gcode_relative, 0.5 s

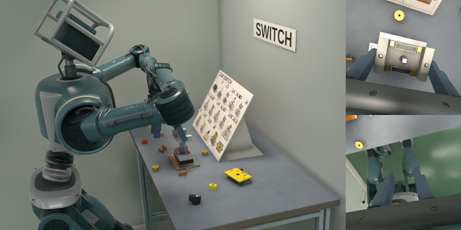R 276 -120 1023, -17 -1 -99, 0 -100 1, 33. L 410 63 921, 35 0 -94, 1 -100 0, 88. Base. Camera 29 -1456 1586, 21 91 -35, 97 -25 -7

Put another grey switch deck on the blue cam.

T2 G91 G1 X0.2 Y0.0 Z-37.4 A0.0 B0.0 C0.0 S78.1
